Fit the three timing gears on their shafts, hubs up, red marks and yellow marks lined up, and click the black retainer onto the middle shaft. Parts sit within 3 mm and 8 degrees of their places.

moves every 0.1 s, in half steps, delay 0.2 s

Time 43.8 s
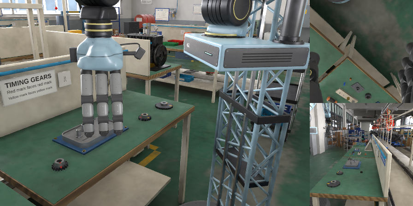C521 R474560389500600500520500402152t500408676i530590678m500590678r470590678e510396445

hold
Ri500503499r500503499
Ri500513494r500513494
Ri500520490r500520490
Ri500528482r500528482
Ri500522485r500522485
Ri500515489r500515489
Ri500508494r500508494
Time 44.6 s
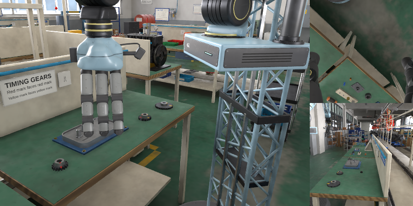C521 R474560389500600500520500402152t500408676i530609669m500590678r470609669e510396445

hold
hold
R492506509500508500500t500504500m500497500
R478514524500522500500t500507500m500493500
R461526542500540500500t500510500m500490500
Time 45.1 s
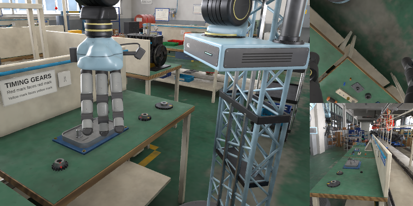C521 R474560389500600500519500402152t500407676i530624658m500590678r470624658e510396445

R449536556500556500500t500511500m500489500
R438544568500566500500t500510499m500489499
R430550577500568500500t500508499m500489499
R426554583500568500500t500507499m500490499
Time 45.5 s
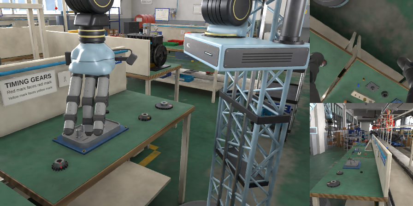C521 R467565397500600500494501400139t500417676i530624658m500580679r470624658e507398445

R424556583500566500500t500506500m500490500
R426558583501566502500t500507500m500489500
R425560581501566502500t500507500m500488500
R427560580501568502500t500508500m500488500
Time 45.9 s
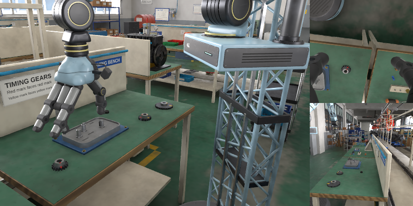C521 R452576413501600500447501415117t500426676i530624658m500567678r470624658e496405446

R425562581501568502500t500509500m500488500
R429564580501566502500t500509500m500494500
R430566577499566503500t500509500m500495500
R432570576499566503500t500509500m500496500
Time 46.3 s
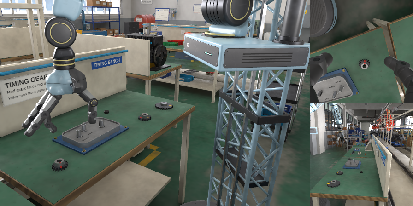C521 R437588430501600500413501450096t500434676i530624658m500553678r470624658e484415447

R433574574501568502500t500509500
R437580571500568500500t500509500
R441586565501566502500t500501500m500495500
R451588556501562502500t500507499i500498502m500484498r500498502
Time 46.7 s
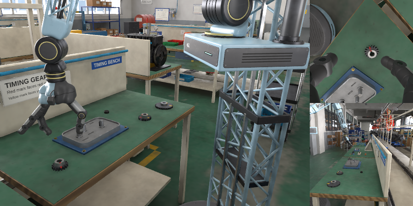C521 R423603446501600500400501496081t500444676i530624658m500548678r470624658e471429451

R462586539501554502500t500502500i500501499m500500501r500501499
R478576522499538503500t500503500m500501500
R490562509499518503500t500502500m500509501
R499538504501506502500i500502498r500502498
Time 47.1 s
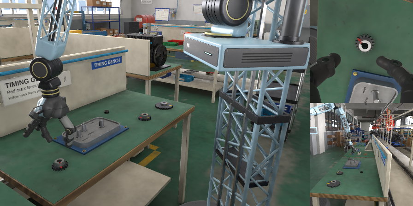C521 R412621457501600500408501540065t500449676i530623659m500538677r470623659e460446453

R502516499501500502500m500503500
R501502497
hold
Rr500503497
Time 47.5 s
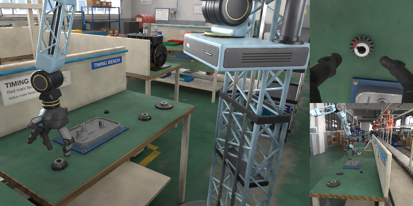C521 R411630459500600500412500548072t500451676i530623659m500546678r470623659e456454454

Ri500503497
R497498499t500502500i500502498m500498500r500502498
R484490501t500501500m500499500
R467486502t500507500i500501499m500490499r500501499
